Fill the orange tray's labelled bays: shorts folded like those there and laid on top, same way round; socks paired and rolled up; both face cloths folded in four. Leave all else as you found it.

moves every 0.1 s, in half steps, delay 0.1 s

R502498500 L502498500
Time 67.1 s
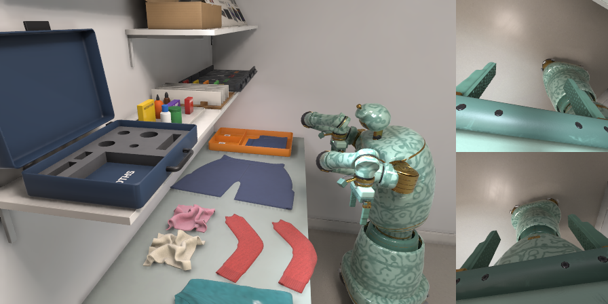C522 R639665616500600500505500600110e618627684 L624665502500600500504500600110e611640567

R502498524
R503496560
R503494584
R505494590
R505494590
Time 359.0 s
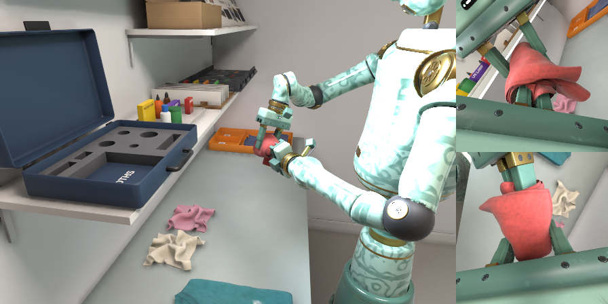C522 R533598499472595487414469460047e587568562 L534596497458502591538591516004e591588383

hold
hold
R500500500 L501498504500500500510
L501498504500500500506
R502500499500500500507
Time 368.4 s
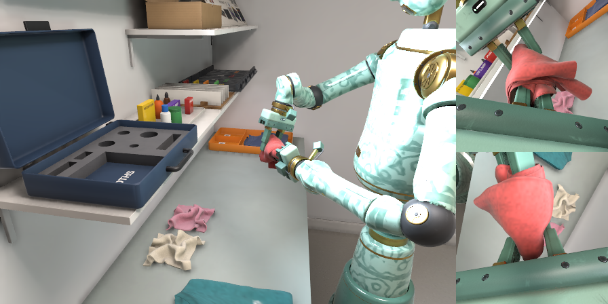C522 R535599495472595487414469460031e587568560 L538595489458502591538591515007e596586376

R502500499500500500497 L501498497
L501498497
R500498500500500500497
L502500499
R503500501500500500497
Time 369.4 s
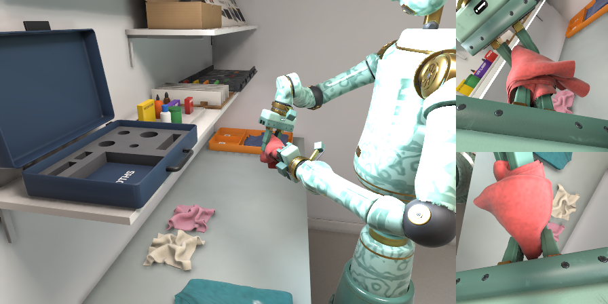C522 R535599495472595487414469460022e586568561 L538595488458502591538591515007e597586376

hold
R500500500498500501497
hold
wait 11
R502498499500500500493
hold
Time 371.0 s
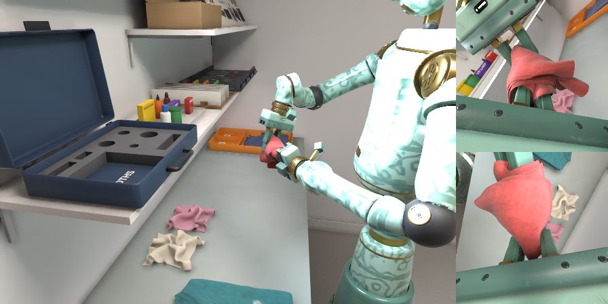C522 R535599495472595487414469460021e587568561 L538595488458502591538591516007e597586376

hold
R502500499500500500493
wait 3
R502498499500500500494 L500498500500500500503
hold
hold
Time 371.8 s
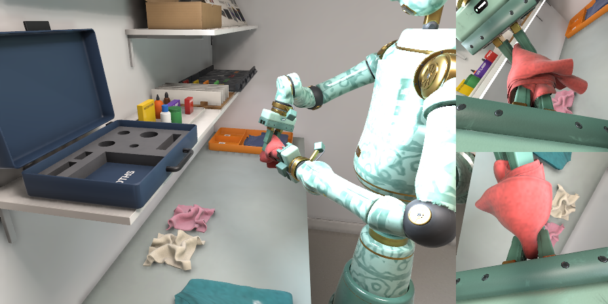C522 R535599495472595487414469460015e587568561 L538595488459502591538591515008e597586375

L500500500
L501500497
hold
L503498497
R501500502 L503498497
L502500495
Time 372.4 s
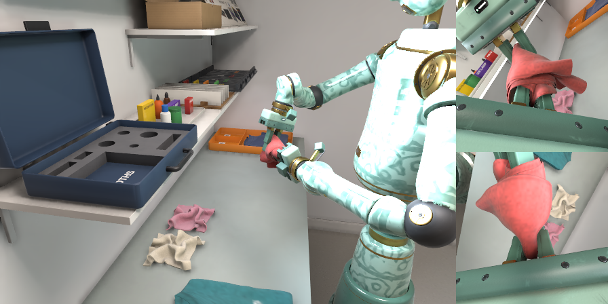C522 R535599494472595487414469460014e587568561 L539595488459502591538591515008e597585375

R501500502500500500504 L502500495
L502498495
L502498495
L502500495
L504500494
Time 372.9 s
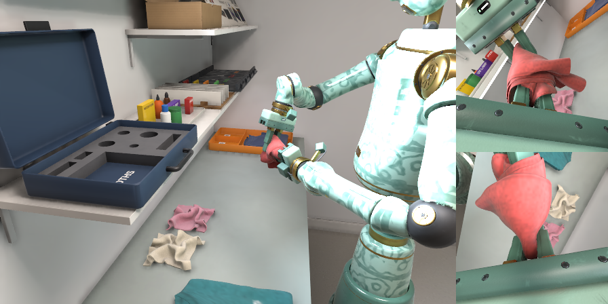C522 R535599494472595486414469460014e587568561 L539595487459502591538591515008e598585374

L504500494
L502498495
L501498493
R499498503501500502504
hold
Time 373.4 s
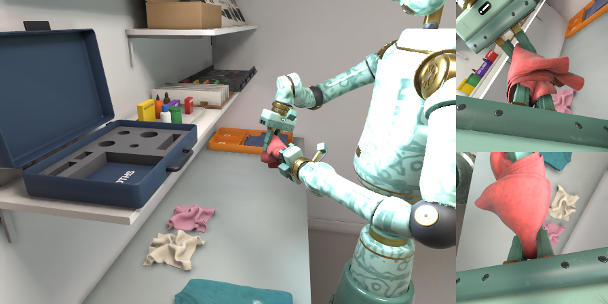C522 R535599494472595486414469460013e587568561 L539595486459502591539591515009e599585373

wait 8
L500500500
hold
hold
hold
L501498497500500500505
hold
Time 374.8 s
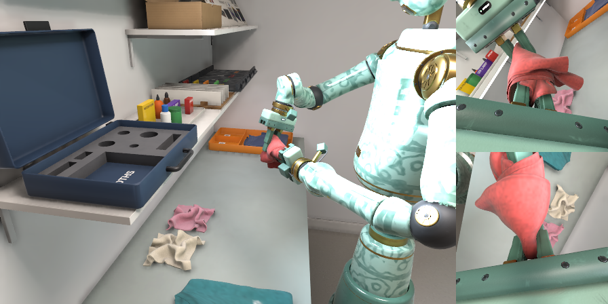C522 R535599494471595487414468460013e587568561 L539595486459502591538591515009e599585373

hold
hold
L500500500500500500506
hold
L501500497
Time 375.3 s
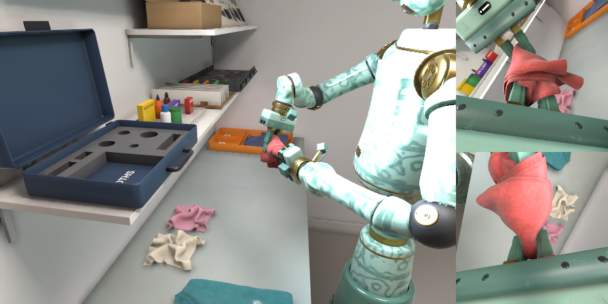C522 R535598494471595487414468460013e587568561 L540595486459502591539591515017e598584373

hold
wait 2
L499500498494498513491
L500500496489498526500
L500500496486500534500
L502498499486500534500
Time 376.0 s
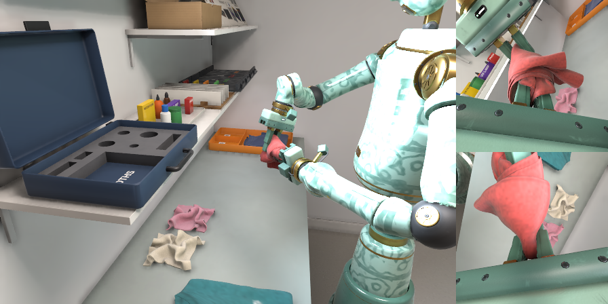C522 R535599494471595487414468460013e587568561 L539595485459502591530595512007e599585373

R501500502 L500500500486500534503
L500500500485500532500
L502500499483500533500
L502498499484502535497
L502498499486502534500
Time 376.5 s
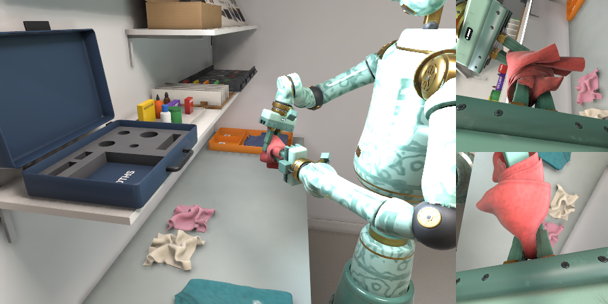C522 R535599495471595487414468460013e587568561 L540595485458502591495600496010e600586374

L502498499486500534500
L500500500485500532504
L500500500485502532500
L502500499486502534500
L502498499487500531500
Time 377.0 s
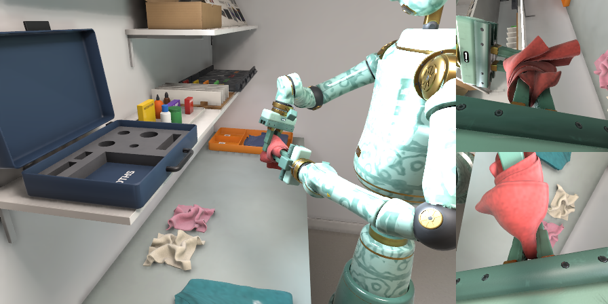C522 R535599495471595487414468460013e587568561 L539595485459501591468593484009e601586374

L501498502490500519500
hold
L500500500
hold
hold
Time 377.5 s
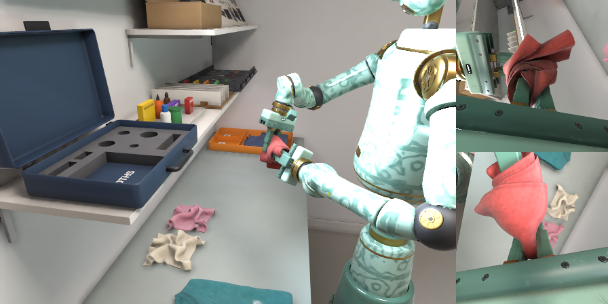C522 R535599495471595487414468460013e587568561 L539595485459501591454586478009e601586374

hold
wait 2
L503498497498500505504
L506498493496500510500
L505500491494500513500
L505500491494500513500
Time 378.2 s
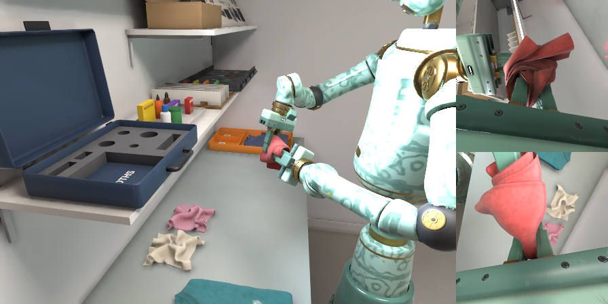C522 R535599495471595487414468460013e587568561 L540595484459501591449583476013e603587374

L503498492494500513500
L504498494494500513500
L504498494494500513500
L506500493494502513500
L505500491494502513500
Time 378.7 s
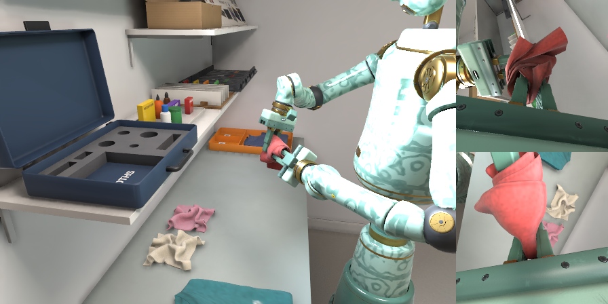C522 R535599495471595487414468460013e587568561 L541595482459501591440575472013e606587373

L503498492494500513500
L506498493494500513500
L504500494494500511500
L502500495497500508500
hold
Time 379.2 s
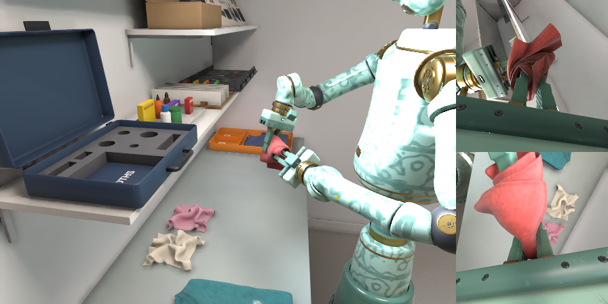C522 R535599495471595487414468460013e587568561 L542595480459501591432566469013e608587372

hold
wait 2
L503498497499500503500
L505498491498500505500
L506498489498500505500
L506500489498500505500
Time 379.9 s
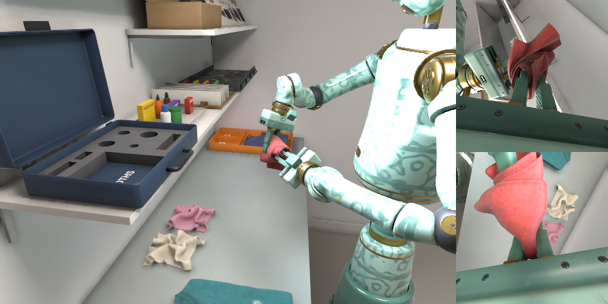C522 R535599495471595487414468460013e587568561 L542595479459501591430564468013e610587372

L507500486497500508500
L507498486497500508500
L507498486497500508500
L509498484497500508500
L508498482497500508500
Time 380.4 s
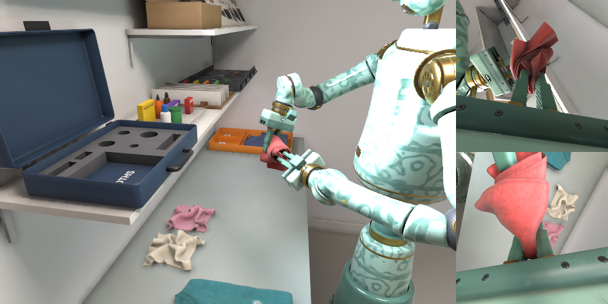C522 R535599495471595487414468460013e587568561 L544595475459501591426559466013e615587370

L510500481496500510500
L511500480496500510500
L511498480496500510500
L512498476494500513500
L515498472493500516500
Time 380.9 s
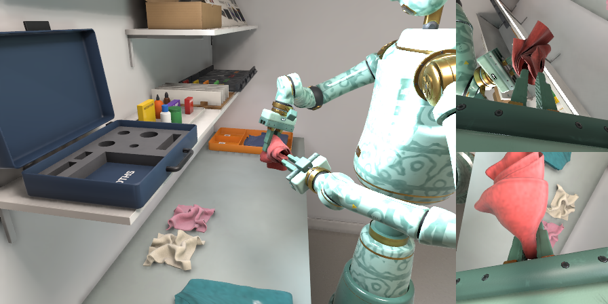C522 R535599495471595487414468460013e587568561 L546595470459501591422551464013e620586369

L515498468492500518500
L518498465492500518500
L520500459491502521500
L518498460491502521500
L511498474494500513500
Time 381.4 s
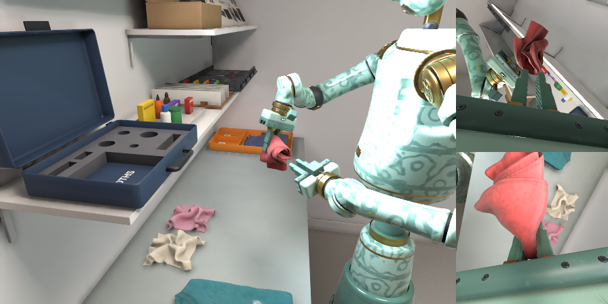C522 R535599495471595487414468460013e587568561 L551595460459501591414533461013e633584367

hold
L500500500
hold
R501498502 L501500504501502502507
R503498507500502500500 L507494512498508512500
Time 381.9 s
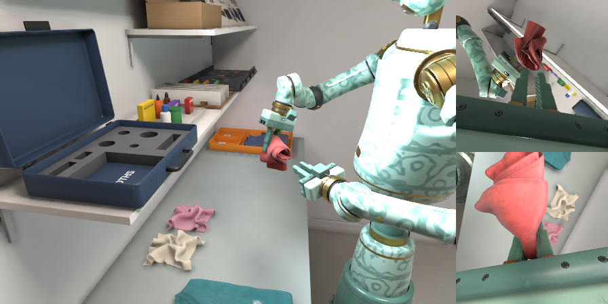C522 R535599495471595487414468460013e587568561 L552595457459501591413529461016e635584368

R504498516500506500500 L513490523494514522508
R504496520500508500500 L516488528491518525500
R504496520500506500500 L516488528491520525507
R504496520500506500500 L518488527492520527500
R503496518500508500500 L518488527493520526505
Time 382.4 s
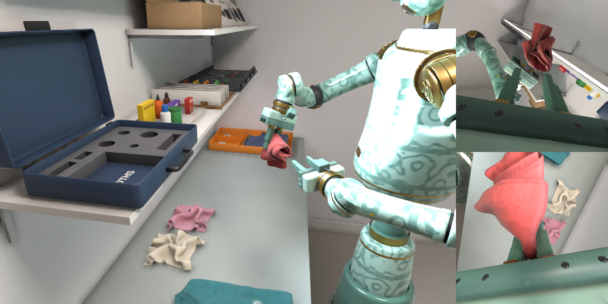C522 R535598498470595488412468464013e588568564 L555592463471500596405511471035e630586369

R503496518500508500500 L517490526493520526500
R504498520500508500500 L516492524492520527500
R504496520500508500500 L517494521492520527500
R504496520500506500500 L517496517493520526500
R503496518500506500500 L519496516493520526500
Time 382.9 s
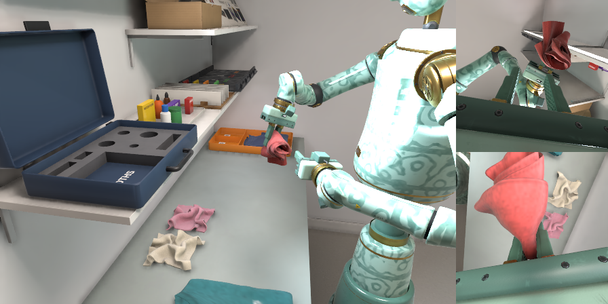C522 R536597504469595490410468470013e589567568 L559590470489502599402484489040e623587370

R505498517500508500500 L517496517492518527500
R504496520500508500500 L517496517492518527500
R504496520500508500500 L517498515493520526500
R504496520500508500500 L516500513493520526500
R504498520500508500500 L515502509493520526500
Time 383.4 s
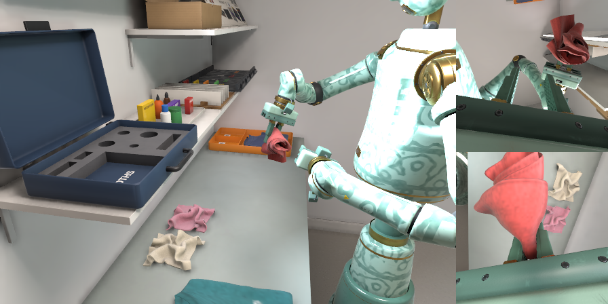C522 R537596509468595492408467477013e591566573 L565590474507508599410458510040e614588372

R505498517500506500500 L515502505493520526500e480504508
R505496517500506500500 L515504505493518526500e480504508
R506496519501508502500 L513504506494518528500e476500505
R504496520501508502500 L513506506494520528500e474496504
R504498520500508500500 L512506504493520526500e474496506
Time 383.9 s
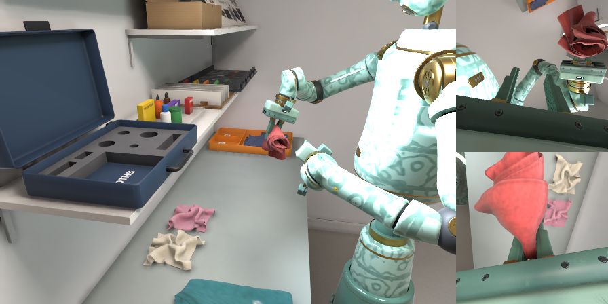C522 R539596514467594495407466483013e593565577 L568591476521518596427438528040e608588373

R503496518500508500500 L510506503493518526500
R503496518500508500500 L509508501493520526500
R504496520500508500500e509504511 L507508497493520526500
R504496520500508500500 L506508493493520526500
R505498517500506500500 L506510493493520526500
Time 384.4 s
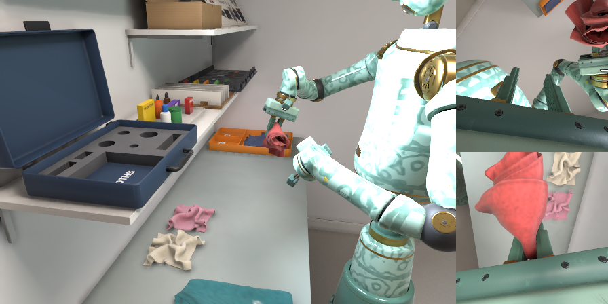C522 R539595520467594497406466490013e595565580 L570593476532530590451424543040e602587375

R503496518501506502500 L505510496493520526500
R504496520498508501500 L505510496493520526500
R504496520498508501500 L501510493493520526500
R506498519500508500500 L500512489493520525500
R505496517500508500500 L497512486493520525500
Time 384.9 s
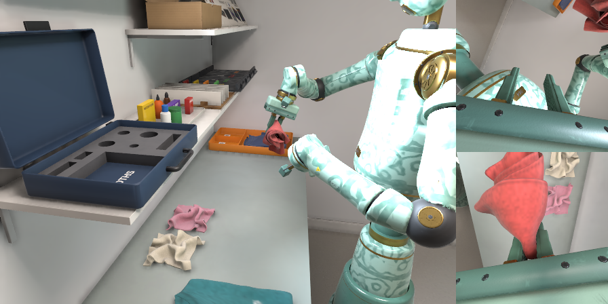C522 R540594525466594499406466496013e597564584 L571596474539544581480419554040e595585375

R503496518500508500500 L497510486493522525500
R504496520500508500500 L494510485493522525500e477494507
R504496520501508502500 L494510485491522525500e481494507
R504496520501506502500 L495510487491520525500e481492506
R504496520500506500500 L494510485493520525500
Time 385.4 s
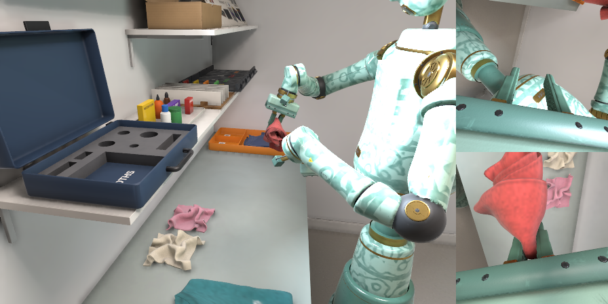C522 R541593529465594501406465501013e599563586 L570599471542557570507421561040e591583376

R505498517500508500500 L488512481493522525500
R503496518500508500500 L485510478491522525500
R504496520500508500504 L483508479490522523500
R504496520500508500500 L483506479490522523500
R506498519500508500500 L482506477490522523500
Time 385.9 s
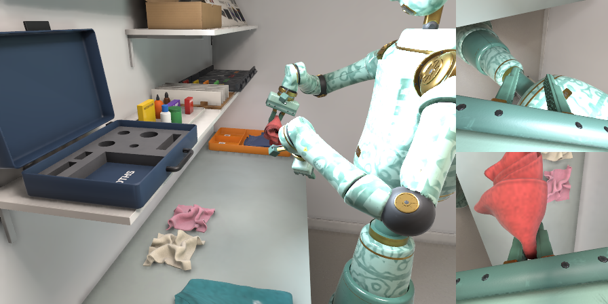C522 R542593535465594503407465507012e601562590 L566602466540572557537431562040e585580377

R506496519500508500500 L482508477490522523500
R505496517498508501500 L480506476490524523500
R505496517499506503500 L477504475489524522500
R504498520501506502500 L476502473487522522500
R504498520500508500500 L474500472487522522500e482486503
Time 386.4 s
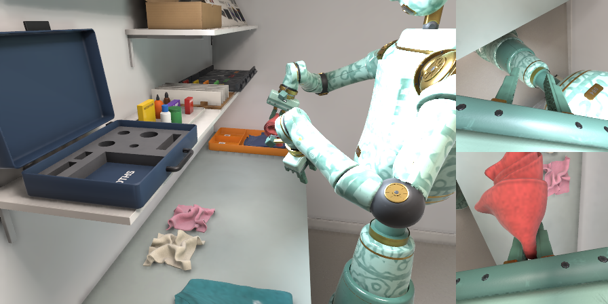C522 R543592540464593505408464514012e604561593 L560603460534584542563447557040e580576377

R504496520500508500500 L472498473487522520500e483488505
R505496517500508500500 L472498473487522520500
R505496517500508500500 L471498471487524522500
R504496520500508500500 L470496469487524520500
R504496520501508502500 L468492468484522519500
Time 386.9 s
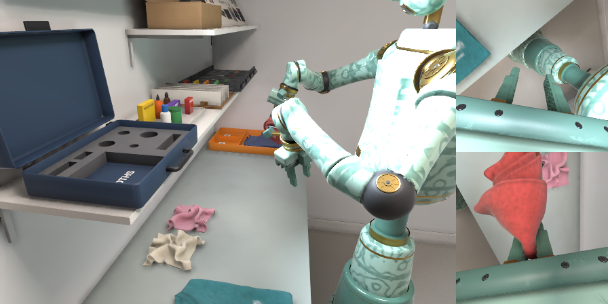C522 R544591545465593508409464520012e607559596 L552603451521595524584470544040e574571378

R503496518501508502500 L466488469482522520500
R505496517500508500500 L466486469482522520500
R506496519498508501500 L465486467484522519500
R504496520498506501500e514502507 L465486467484524519500
R505498517500506500500 L466486469483522517500
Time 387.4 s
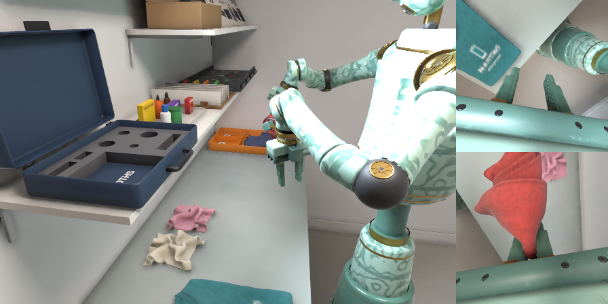C522 R545590550464593510411463526012e609558599 L543600444508599508595490530040e571566377

R503498512 L479490480489512511500
Le499504503
hold
hold
hold
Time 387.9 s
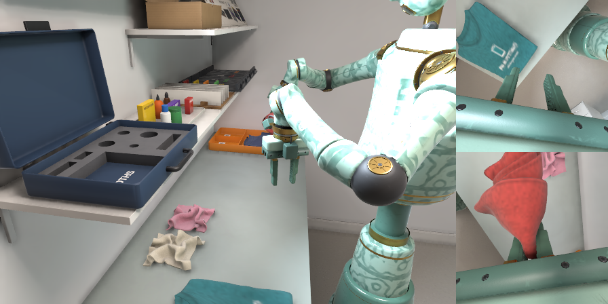C522 R546590553465593511411463528012e611558599 L538598439500600500598500521040e570564377

hold
hold
hold
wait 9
B500498500
B500495500
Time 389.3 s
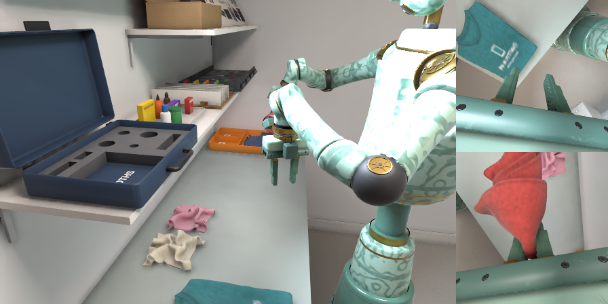C522 R546590553465593511411463528012e611558600 L538598439500600500598500521040e570564378

B500491501
B500486501
B500482501
B500479502
B500476502
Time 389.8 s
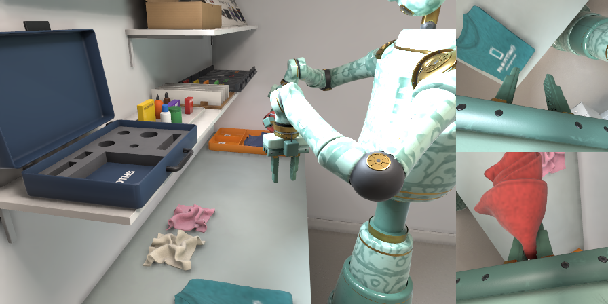C522 R547590558465593511411463528012e612558605 L540598445500600500598500522040e571564383

B500472502
B500468503
B500465503
B499461503
B499459503
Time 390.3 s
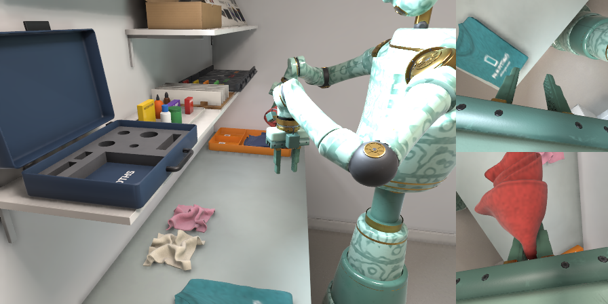C522 R550590574465593511411463527012e615558624 L544598461500600500597500523040e577564402

B500457503
B500454503
B500451504
B500449504
B500447504
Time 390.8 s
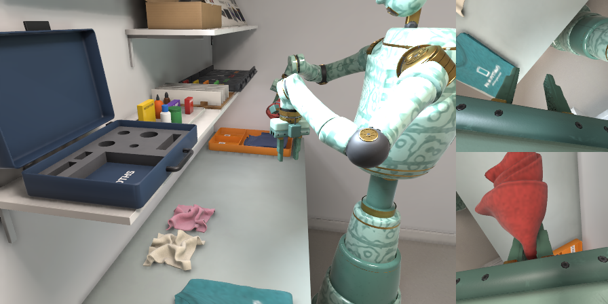C522 R554590594465593511411463526012e617558643 L549598481500600500597500524040e582564420

B500446504
B500444504
B500443504
B500442505
B500442505
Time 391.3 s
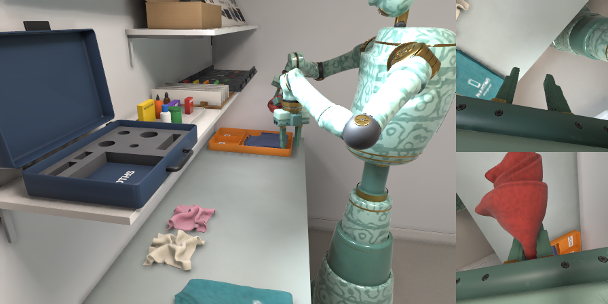C522 R558590622464593510410463525012e621558672 L555598509500600500597500525040e589564448

B500442505
B499442504
B499442504
B500443504
B500444504
